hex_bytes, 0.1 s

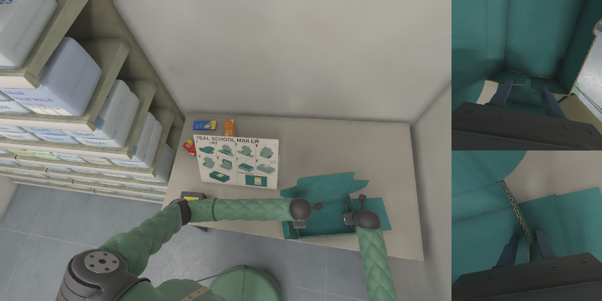R 330 1305 242, -1 95 31, 100 0 5, 38. L 84 1239 226, 0 100 5, 2 5 -100, 58. Base. Camera 1325, -17 89 42, 98 19 0

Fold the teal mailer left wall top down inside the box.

7FE7F47FF800800800FFE800800800800800800786800800800
